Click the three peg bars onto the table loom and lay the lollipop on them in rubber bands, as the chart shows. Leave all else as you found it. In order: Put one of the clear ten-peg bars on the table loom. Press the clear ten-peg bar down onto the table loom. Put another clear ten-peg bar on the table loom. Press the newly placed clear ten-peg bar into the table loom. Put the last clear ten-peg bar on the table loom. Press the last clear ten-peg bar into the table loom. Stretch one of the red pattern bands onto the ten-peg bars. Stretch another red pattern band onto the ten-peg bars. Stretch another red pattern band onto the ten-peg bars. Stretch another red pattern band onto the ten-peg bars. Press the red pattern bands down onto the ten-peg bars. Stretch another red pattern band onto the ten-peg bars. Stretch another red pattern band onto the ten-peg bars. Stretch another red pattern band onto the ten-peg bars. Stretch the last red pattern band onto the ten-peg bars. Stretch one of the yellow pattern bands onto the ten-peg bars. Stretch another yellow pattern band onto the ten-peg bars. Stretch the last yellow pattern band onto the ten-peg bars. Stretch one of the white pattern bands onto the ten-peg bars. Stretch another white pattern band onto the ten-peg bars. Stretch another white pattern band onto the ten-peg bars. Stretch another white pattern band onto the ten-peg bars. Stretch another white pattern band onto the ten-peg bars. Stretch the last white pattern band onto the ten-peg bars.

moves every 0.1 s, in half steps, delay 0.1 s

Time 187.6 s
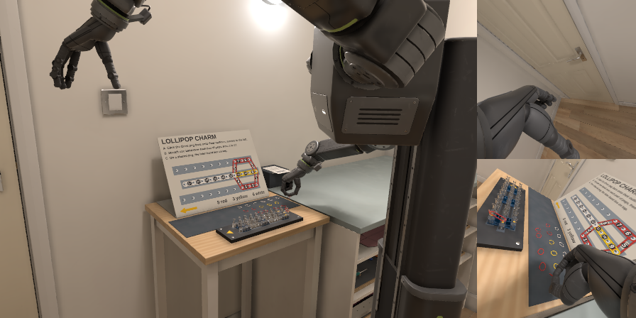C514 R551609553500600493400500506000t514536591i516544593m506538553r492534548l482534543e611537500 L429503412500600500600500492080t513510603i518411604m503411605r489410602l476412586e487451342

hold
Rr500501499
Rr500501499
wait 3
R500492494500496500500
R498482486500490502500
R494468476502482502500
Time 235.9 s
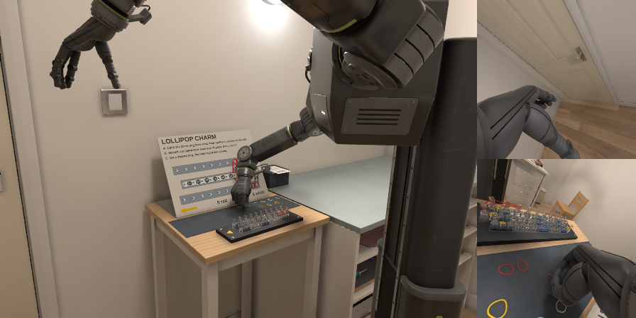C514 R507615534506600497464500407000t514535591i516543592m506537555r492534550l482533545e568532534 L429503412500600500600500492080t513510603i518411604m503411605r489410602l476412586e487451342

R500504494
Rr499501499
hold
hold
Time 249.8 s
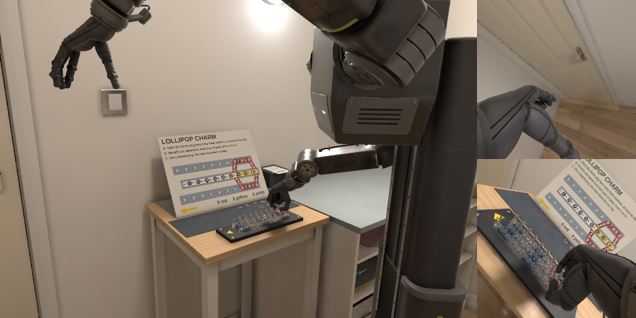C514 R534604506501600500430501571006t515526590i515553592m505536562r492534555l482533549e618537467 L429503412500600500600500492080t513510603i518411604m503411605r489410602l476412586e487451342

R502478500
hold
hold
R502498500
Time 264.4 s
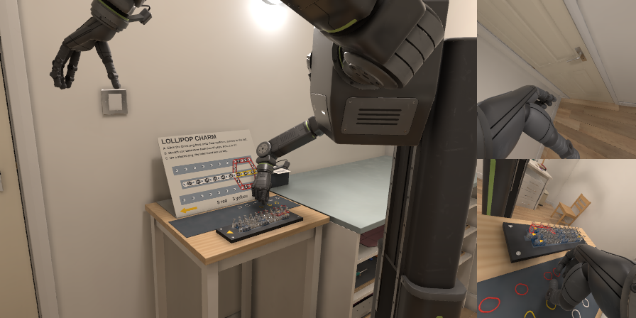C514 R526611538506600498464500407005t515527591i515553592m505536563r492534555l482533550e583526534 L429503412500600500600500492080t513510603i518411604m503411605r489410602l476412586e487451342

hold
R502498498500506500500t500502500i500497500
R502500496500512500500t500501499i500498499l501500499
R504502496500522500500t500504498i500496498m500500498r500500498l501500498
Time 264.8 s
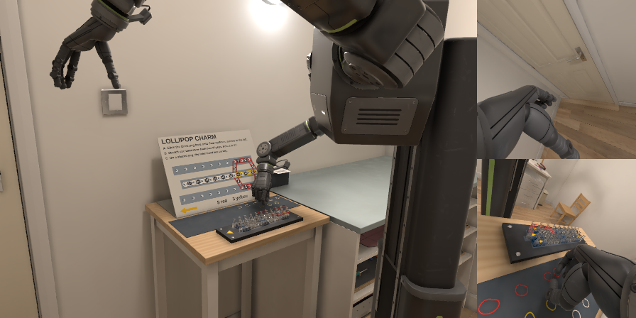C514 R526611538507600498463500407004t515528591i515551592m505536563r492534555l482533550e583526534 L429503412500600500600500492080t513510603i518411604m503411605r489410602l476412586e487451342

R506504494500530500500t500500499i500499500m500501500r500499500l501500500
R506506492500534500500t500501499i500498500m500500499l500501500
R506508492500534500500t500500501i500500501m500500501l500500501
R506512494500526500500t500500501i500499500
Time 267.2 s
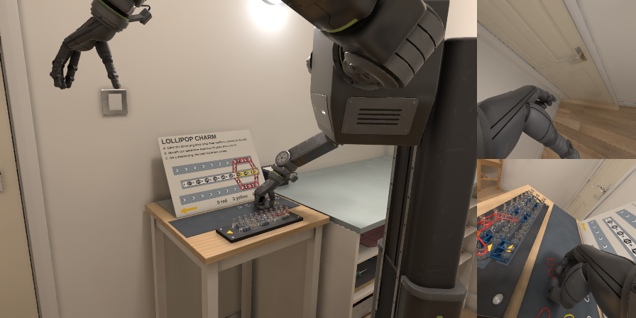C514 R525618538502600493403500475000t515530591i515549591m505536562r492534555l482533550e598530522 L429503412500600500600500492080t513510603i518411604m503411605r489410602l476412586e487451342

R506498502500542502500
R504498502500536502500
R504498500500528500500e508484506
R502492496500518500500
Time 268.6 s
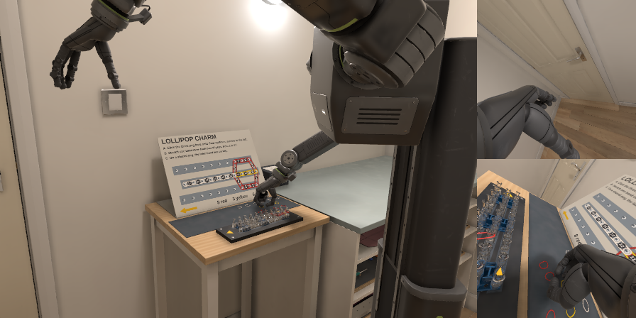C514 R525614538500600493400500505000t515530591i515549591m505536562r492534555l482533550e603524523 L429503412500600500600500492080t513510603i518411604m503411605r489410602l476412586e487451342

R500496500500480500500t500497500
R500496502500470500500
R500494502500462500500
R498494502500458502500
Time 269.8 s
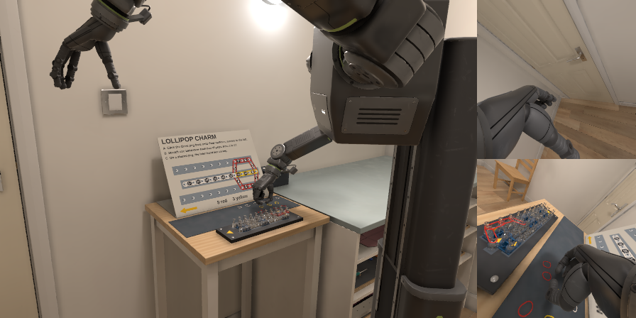C514 R524612539503600494416499446005t515527591i515552591m505536562r492534555l482533550e594527527 L429503412500600500600500492080t513510603i518411604m503411605r489410602l476412586e487451342

R500494502500454498500e460494527
R498494502500458498500
R500494500500466500500
R500494500500472500500
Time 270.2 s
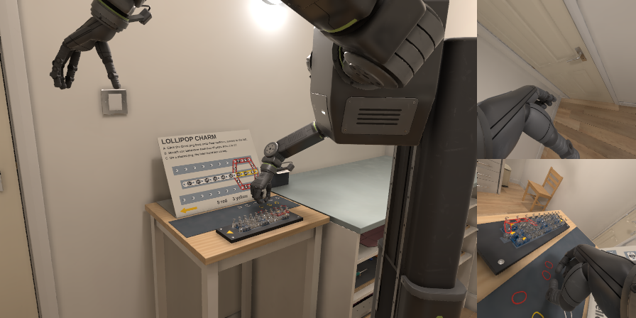C514 R524611540505600495431500427005t515527591i515552591m505536562r492534555l482533550e588527531 L429503412500600500600500492080t513510603i518411604m503411605r489410602l476412586e487451342

R500494500500480500500
R502496500500486500500
hold
hold
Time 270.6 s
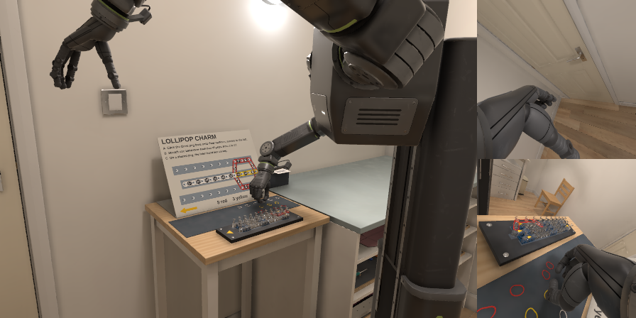C514 R524611540506600496444500417005t515527591i515552591m505536562r492534555l482533550e585526533 L429503412500600500600500492080t513510603i518411604m503411605r489410602l476412586e487451342

hold
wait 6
R502500496500506500500t500502500
R502500496500512500500t500505499i500497499m500500499r500500499l500500499
R506502494500522500500t500503500i500498500m499500500r500499500l501500500
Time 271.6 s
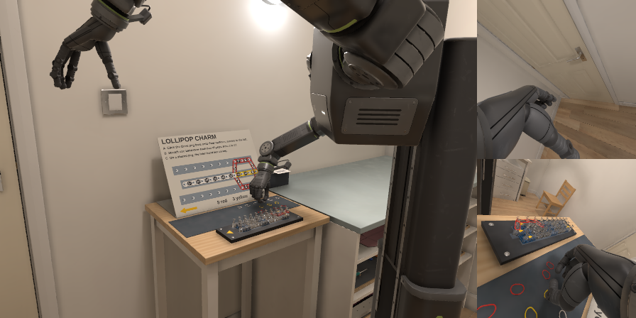C514 R524611540506600496445500417005t515527591i515552591m505536562r492534555l482533550e585527533 L429503412500600500600500492080t513510603i518411604m503411605r489410602l476412586e487451342

R508504492500532500500t500501499m499500500r500499500
R510506490500538500500t500503499i500497499m500500498r500500498l500500498
R508506490500540500500t500499500i500499500m501500500r500501500l499500500
R508508490500534500500t500502499i500497499m501500499r500501499l500500499
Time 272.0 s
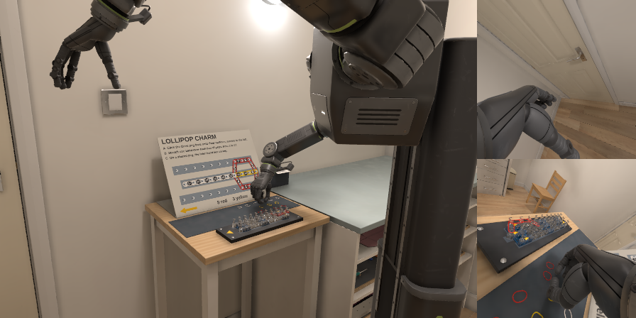C514 R524612539505600495432500426000t515530590i515550591m505536562r492533555l483533550e589527531 L429503412500600500600500492080t513510603i518411604m503411605r489410602l476412586e487451342

R506510492500528500500t500499500i500500501m500500502r500500501l500500501
R504516494t500499501r500500501e506506492
R502522496t500499501
R502524498
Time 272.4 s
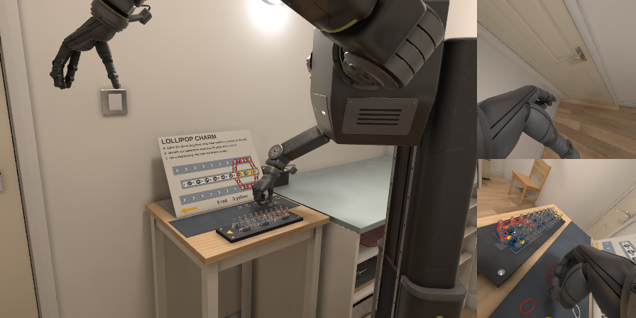C514 R525614538505600494421500439000t515531590i515548591m505536562r492534555l482533550e593528528 L429503412500600500600500492080t513510603i518411604m503411605r489410602l476412586e487451342

R502522498502502500500
R502514498
hold
hold
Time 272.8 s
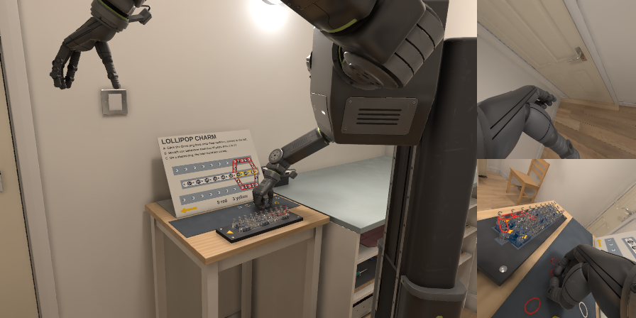C514 R525617538505600494420500440000t515530590i515549592m505536563r492534555l482533550e592530527 L429503412500600500600500492080t513510603i518411604m503411605r489410602l476412586e487451342

hold
hold
Rt500505500i500495500
hold
hold
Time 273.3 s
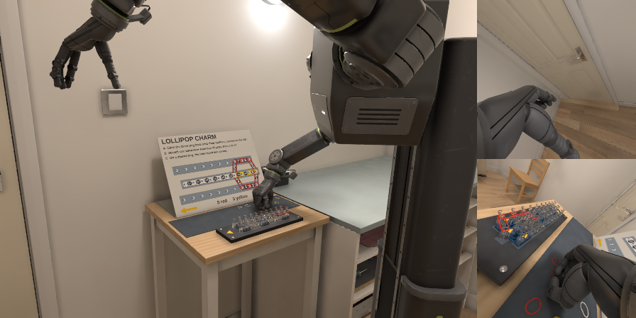C514 R525618538505600495420500440000t515532590i515547592m505536563r492534555l482533550e592530527 L429503412500600500600500492080t513510603i518411604m503411605r489410602l476412586e487451342

Rt500504500i501495499
Ri501495499
Rt500504500
Rt500505499i501495498
Ri500499499
Rt500503498i500497498
Rt501505496i501494496m500500498r500500498l501500498
Rm500500497
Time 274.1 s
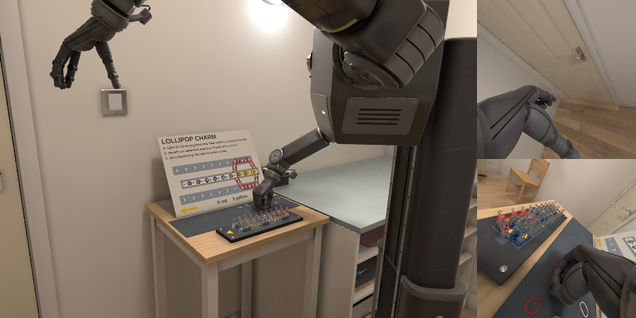C514 R525618538505600495420501440000t514536591i516544593m505536563r492534555l482533550e592530527 L429503412500600500600500492080t513510603i518411604m503411605r489410602l476412586e487451342

R500494498t501505497r500500497
R500488496m500500497l500500498
R498484494m500500497r500500498l500500498
R496484494r500500498
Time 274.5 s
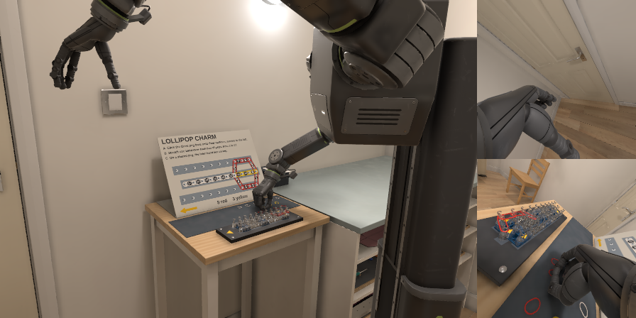C514 R525617538505600495420501440000t516535591i518543592m505536560r492534553l482533548e592530527 L429503412500600500600500492080t513510603i518411604m503411605r489410602l476412586e487451342

R494486492m500500497r500500498l500500498
R492488490r500500498
R490490490m500500498r500501498l500501498
R490494490m500501498
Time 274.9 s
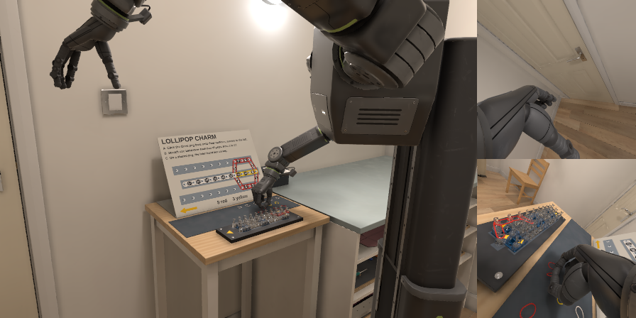C514 R524615537505600495420501440000t516535591i518543592m505536556r492534550l482533545e592528528 L429503412500600500600500492080t513510603i518411604m503411605r489410602l476412586e487451342

R492500492
R496504494r499501499l500501499
hold
hold
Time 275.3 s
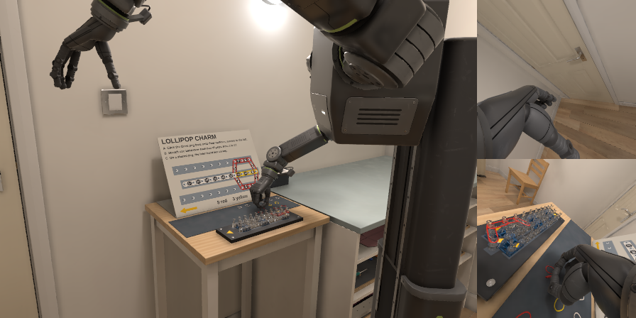C514 R522615536505600495420501440000t516535591i518543592m505537554r492535549l482534544e592528528 L429503412500600500600500492080t513510603i518411604m503411605r489410602l476412586e487451342

hold
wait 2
Rt499504497i499495497m500500501r500500501l500500501
Rt499501498i499499498m500499504r501498502l500500502
Rt499497499i499503499m500499507r500499506l500499504
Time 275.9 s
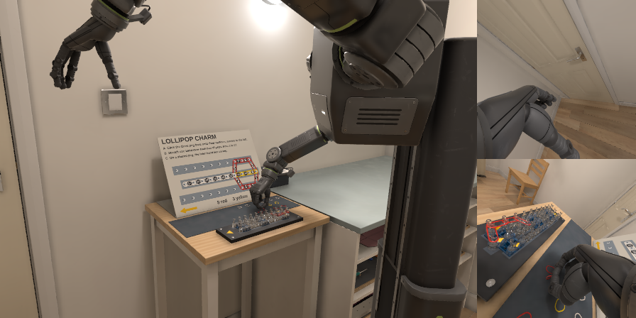C514 R522615536505600495420501440000t515535591i517543592m505537554r491535549l482535544e591529528 L429503412500600500600500492080t513510603i518411604m503411605r489410602l476412586e487451342

Rt500497500i499504500r500500504l501498505
Rt500496500i499504500m500500505r500500503
Rt500498500r500500502
Rt500499500l500500501
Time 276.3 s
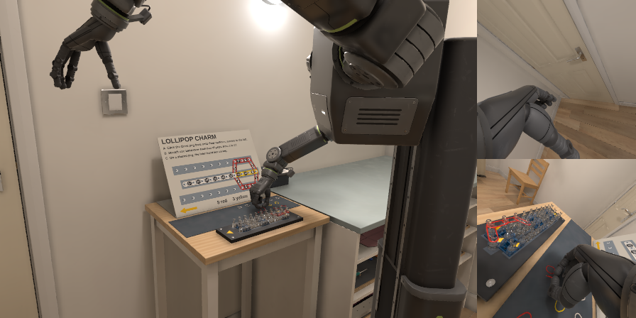C514 R522615536505600495420501440000t514532590i515547592m505536562r492534554l482533549e591529528 L429503412500600500600500492080t513510603i518411604m503411605r489410602l476412586e487451342

Rl500500501
Rr500500501
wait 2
Rt500504500i500496500
hold
Rt500504500i500495500
Rt500504500i501495499
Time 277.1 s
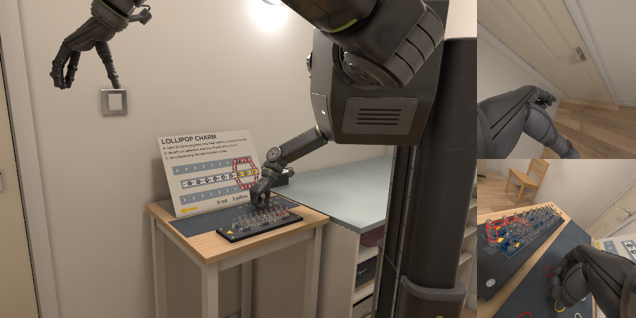C514 R522615536505600495420501440000t514534590i516546592m505536562r492534555l482533550e591529528 L429503412500600500600500492080t513510603i518411604m503411605r489410602l476412586e487451342

Rt500504500i501495499
Rt500504500i501495498
Rt500501499i500498499
Rt501504497i501495496m500500499
Rt501507496i501493495m500500497r500500497l500500498
Rt501507496i502492495l501500498
Ri502493495m500500497
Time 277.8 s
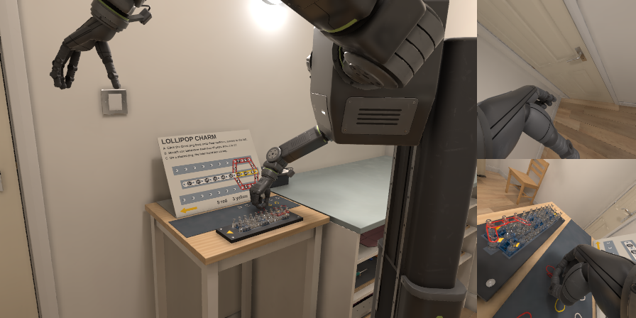C514 R522615536505600495420501440000t514535591i516544593m505536561r492534555l482533550e591529528 L429503412500600500600500492080t513510603i518411604m503411605r489410602l476412586e487451342

R502496498m500500497r500500498l501501498
R502492498r500500498
R502484498m500500497r500500498l500500498
R502478498r500500498l500500498
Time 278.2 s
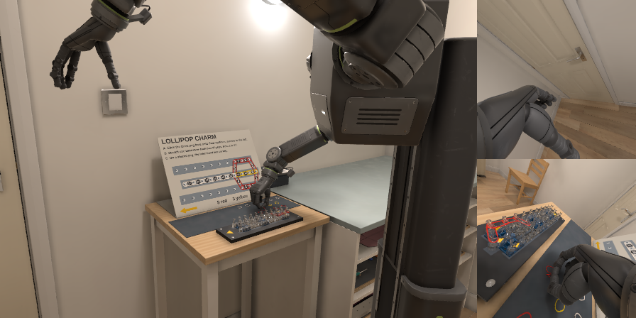C514 R522615536505600495420500440000t517535591i519544593m505537558r492534552l483533547e592528528 L429503412500600500600500492080t513510603i518411604m503411605r489410602l476412586e487451342

R500472498m500500497r500500498
R500470498r500500498l500500498
R502476498m500500498r500501498
R502482498m500501498l500501498
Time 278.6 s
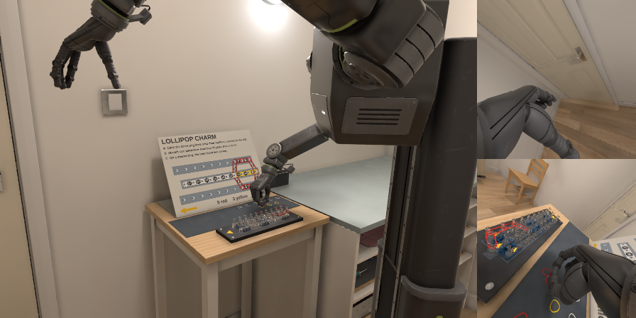C514 R522611536505600495420501440000t517535591i519543593m505537555r492534550l482533545e593526529 L429503412500600500600500492080t513510603i518411604m503411605r489410602l476412586e487451342

hold
Rr500501499
Rl500501499
R502498500
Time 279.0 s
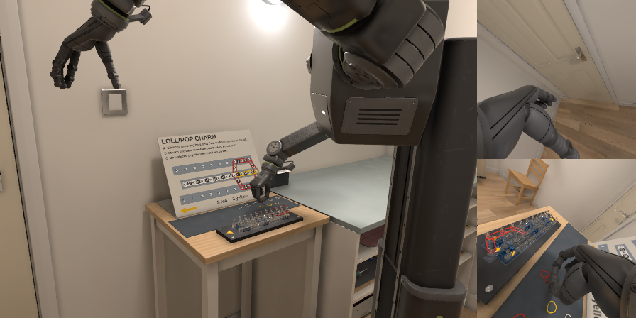C514 R522609536505600495420501440000t517535591i519543593m505538553r492535548l482534543e594525530 L429503412500600500600500492080t513510603i518411604m503411605r489410602l476412586e487451342

Rr499501499
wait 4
R504506500
R508516502
R512522504
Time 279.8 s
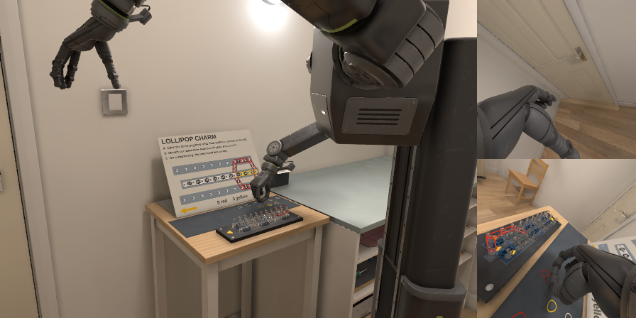C514 R523609536505600495420501440000t517535591i519543593m505538553r491536547l482535542e594525529 L429503412500600500600500492080t513510603i518411604m503411605r489410602l476412586e487451342

R512524504
R506522502
R498518498e488510500
R492514492e488508502
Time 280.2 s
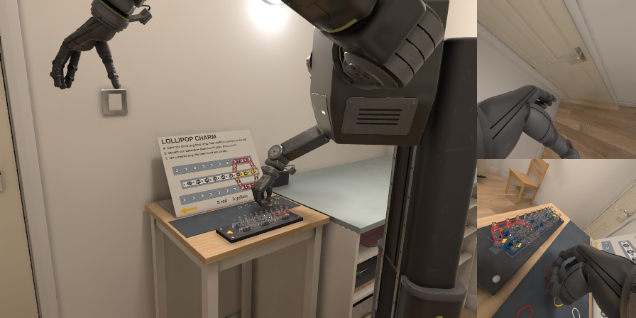C514 R524613537505600494420500440000t517535591i519543593m505538553r491536547l482535542e593527528 L429503412500600500600500492080t513510603i518411604m503411605r489410602l476412586e487451342

R490512490e488508502
R490510490e488510500
R494508492e490508498
R496504494500500502500e494506498
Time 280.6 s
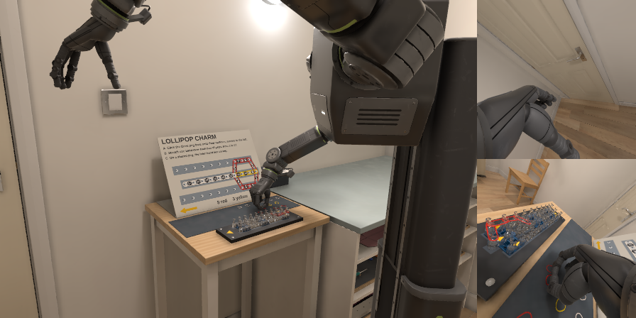C514 R522616536505600495420501440000t517535591i519543593m505538553r491536547l482535542e591529528 L429503412500600500600500492080t513510603i518411604m503411605r489410602l476412586e487451342

hold
hold
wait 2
Rt498504497i497496496m500500502r500500501l500500501
Rt498497498i497503498m500500505r500499503l501498504
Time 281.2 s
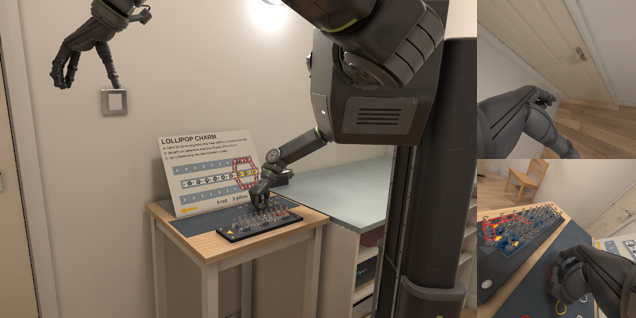C514 R521616535504600494420500440000t517535591i519543593m505538553r491536547l482535542e591530528 L429503412500600500600500492080t513510603i518411604m503411605r489410602l476412586e487451342

Rt498492499i497508499m500499509r501497506l501497505
Rt499491500i498509500r501498507l500499504
Rt500493501r500499505l500500502
Ri499503500m500500502l500500501
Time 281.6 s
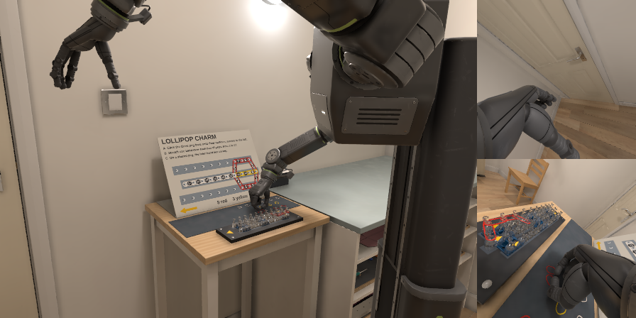C514 R521616535504600494420500440001t514529590i516550591m505536560r492534552l482533547e591530528 L429503412500600500600500492080t513510603i518411604m503411605r489410602l476412586e487451342

Rt500499500l501499502
Rr500500501
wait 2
Rl500501501
R502496498
R502494498
R502490498
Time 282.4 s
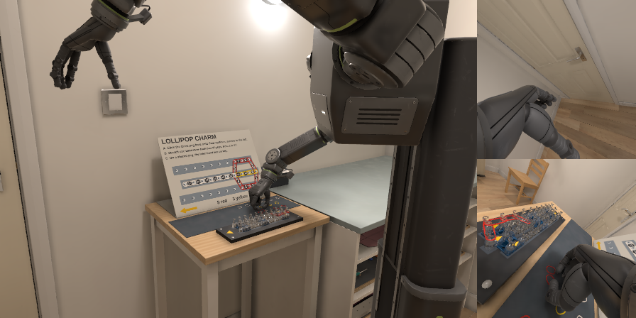C514 R522616535504600494420500440006t514526590i515553591m505536562r492534556l482533550e591530528 L429503412500600500600500492080t513510603i518411604m503411605r489410602l476412586e487451342

R502486498
R502480498
R504474502
R508472506
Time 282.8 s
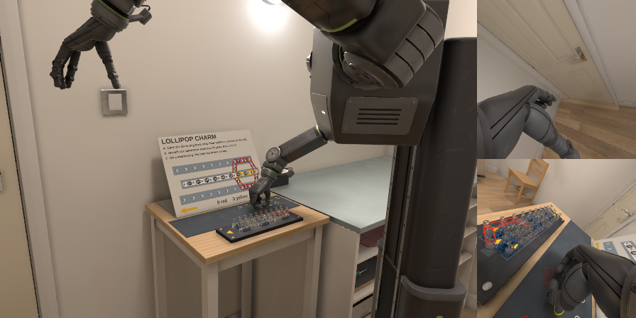C514 R522615535504600494420500440006t514526590i515553591m505536562r492534556l482533550e591528528 L429503412500600500600500492080t513510603i518411604m503411605r489410602l476412586e487451342

R514478510
R520486516
R520494516
R518498512
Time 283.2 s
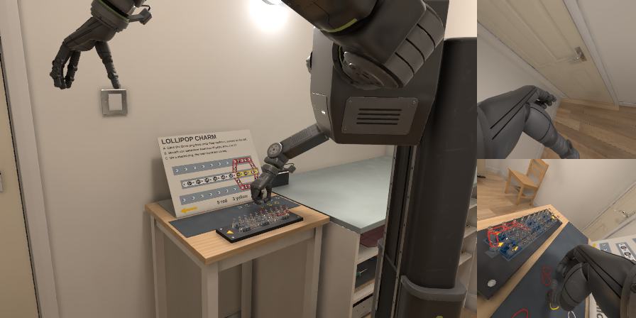C514 R523611537504600494420500440006t514526590i515553591m505536562r492534556l482533550e593526529 L429503412500600500600500492080t513510603i518411604m503411605r489410602l476412586e487451342

R512500506
hold
hold
hold
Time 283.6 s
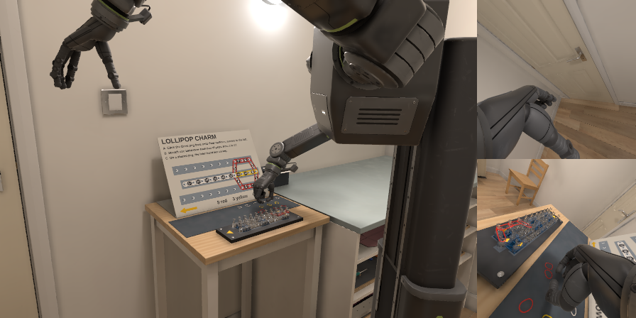C514 R526611539504600494420500440006t514526590i515553591m505536562r492534556l482533550e594526529 L429503412500600500600500492080t513510603i518411604m503411605r489410602l476412586e487451342

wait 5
R502498498500504500500t500502500i500498500
R502500496500510500500t500502499i500497499m500500499r500500499l500500499
R502500494500522500500t500501500i500498500m499500500r500501500l500499500
R500502492500534500500r500500499
R500504490500542500500t501502499i501497499m500500499r500500499l500500499
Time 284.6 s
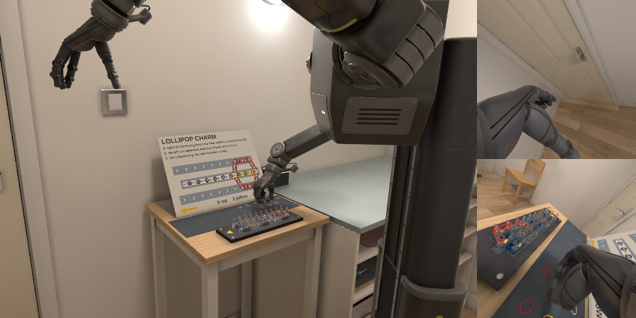C514 R525611539504600494417500444003t514528590i515551591m505536562r492534555l482533550e595526528 L429503412500600500600500492080t513510603i518411604m503411605r489410602l476412586e487451342

R500506488500546500500t500502500i500498500m500500501r500499500l500501500e526494486
R500504488500546502500i500498499m501500500e524490490
R502504488500542502500t500500501i500500501m500500501r500500501l500500501e520490492
R502506490500534502500i500499500
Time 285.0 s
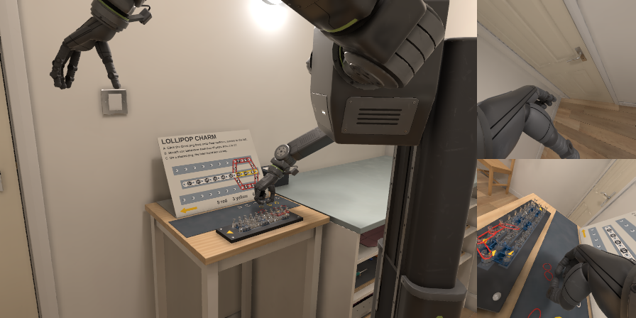C514 R525612537503600493406500467001t515529590i515549591m505536562r492533555l482533550e599525526 L429503412500600500600500492080t513510603i518411604m503411605r489410602l476412586e487451342

R500506492500526502500t501503499i501496499m500500498r500501498l501500498
R502516494500516500500t500501500i500499500m500501500r500501500l501500500
R502522496i500501500
R502526496i499502501m500500501r500500501l500500501
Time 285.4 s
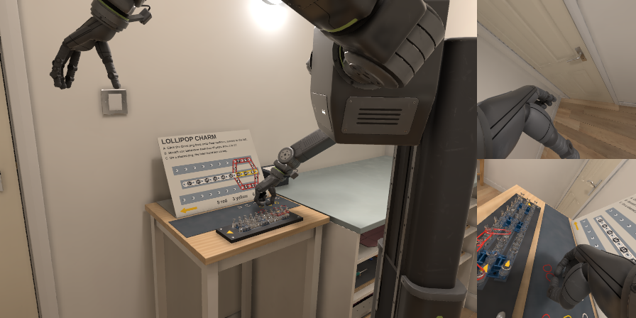C514 R525613536501600493402499482000t515530590i516547591m505536561r492534554l482533549e601524525 L429503412500600500600500492080t513510603i518411604m503411605r489410602l476412586e487451342

R500522498m500500501
hold
hold
R502500498
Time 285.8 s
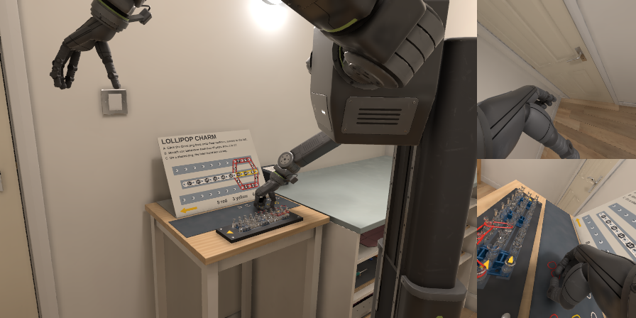C514 R525618536501600493401500484000t515530590i515549592m505537562r492534555l482533550e600527523 L429503412500600500600500492080t513510603i518411604m503411605r489410602l476412586e487451342

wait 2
Rt500501500i500499500
Rt500504500i501495500
hold
Rt500504500
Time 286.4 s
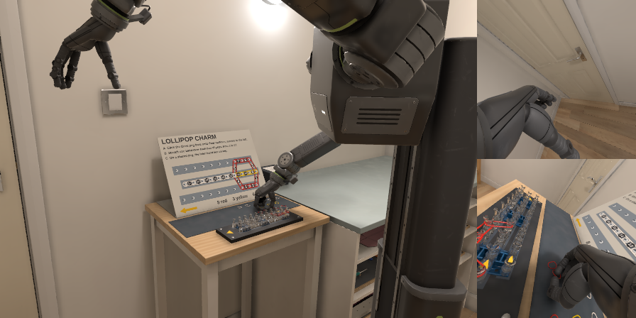C514 R525618536501600493401500484000t515532590i515548592m505537562r492534555l482533550e600528523 L429503412500600500600500492080t513510603i518411604m503411605r489410602l476412586e487451342

Rt500504500i500501500
Ri499503500
Rt500503500
Rt500499500i499500500
Rt500501499i500496499m500500499
Rt501503498i501495498m500500497r500500497l500500498
hold
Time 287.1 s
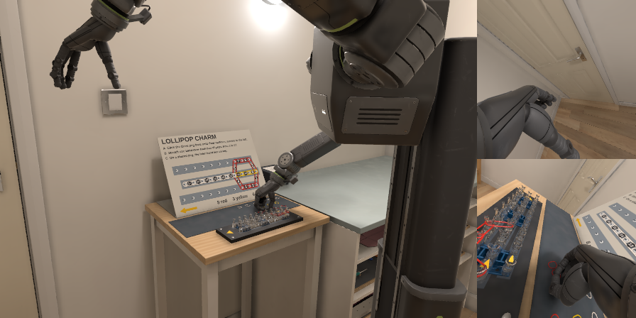C514 R525618536501600493401500484000t514536590i516546592m505537562r492534555l482533550e600528523 L429503412500600500600500492080t513510603i518411604m503411605r489410602l476412586e487451342

Ri501496498m500500497
R502492498m500500497r500500498l501500498
R500488498r500500498
R496484498m500500497r500500498l501500498
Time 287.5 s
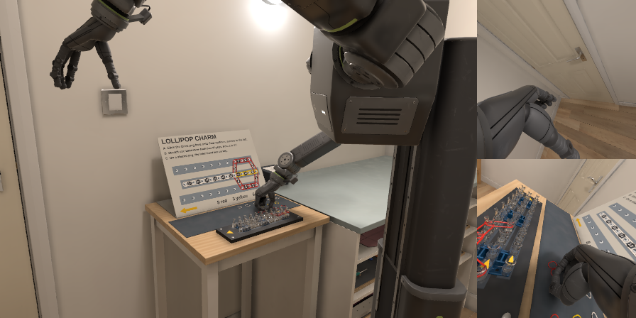C514 R525617536501600493401500484000t515536590i516544591m505537558r492534552l482533547e600527523 L429503412500600500600500492080t513510603i518411604m503411605r489410602l476412586e487451342

R492484498t500503498r500500498l500500498
R490486498m500500497r500500498
R488488496r500501498l500501498
R488492496
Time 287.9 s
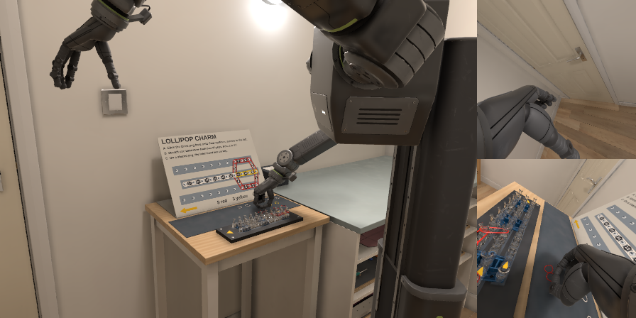C514 R523615536501600493401500484000t515536590i516544591m505537555r492534550l482533545e600526524 L429503412500600500600500492080t513510603i518411604m503411605r489410602l476412586e487451342

R488496496l500501499
R492502496r499501499
R496504498t501502499i500499500m500500501r499501500
R500504498t500501499m500500502r500500501l500500501
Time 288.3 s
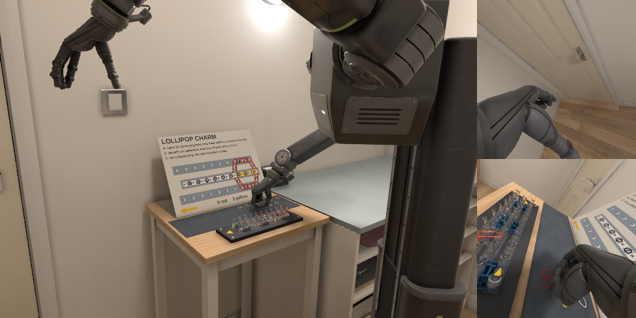C514 R521615535501600493401500484000t514536590i516544591m505537554r492535548l482534544e599525526 L429503412500600500600500492080t513510603i518411604m503411605r489410602l476412586e487451342

Rr500500502
Ri500499499m500500502
Rr500500501l500500501
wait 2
Rm500500501r500499501
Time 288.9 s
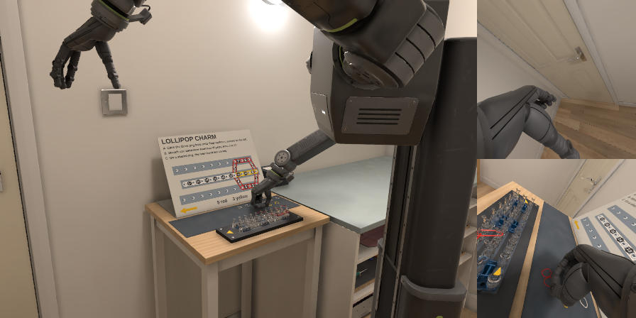C514 R521615535501600493401500484000t514535590i516545591m506537557r492535550l482534546e598526525 L429503412500600500600500492080t513510603i518411604m503411605r489410602l476412586e487451342

Rt501499500i500501500m500499503r500499502l500500501
Rt500497500i499502500m500499504r500499504l501498503
Rt500496501
Rr500500503
Rm500500502l500500502
Rm500501501
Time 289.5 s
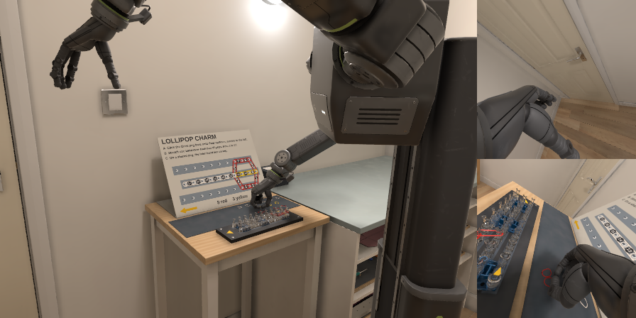C514 R521615535501600493401500484000t514532591i515547591m506536561r492534555l482532549e598526525 L429503412500600500600500492080t513510603i518411604m503411605r489410602l476412586e487451342

Rm500501501
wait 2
Rt500504500i500497501
Rt500505499i500496500
Ri500495500
Ri501498499
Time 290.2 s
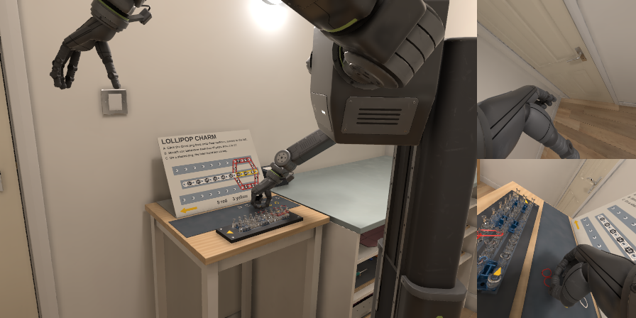C514 R521615535501600493401500484000t514534591i516545592m506536562r492534555l482533550e598526525 L429503412500600500600500492080t513510603i518411604m503411605r489410602l476412586e487451342

Rt501504498i501496498m500500498r500500498l500500498
Rt501503498i501497498m500500497
Rr500500497
Rm500500498l501501498
Rm500500498r500500498
R502494498r500501498
R502490498l500500499
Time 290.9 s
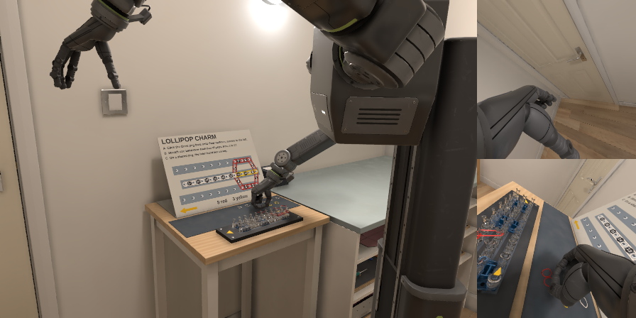C514 R521615535501600493401500484000t515535590i516544592m506537558r492534552l482533547e598526525 L429503412500600500600500492080t513510603i518411604m503411605r489410602l476412586e487451342

R502484498t500502499i500498499
R500478498
R500472498
R500470498
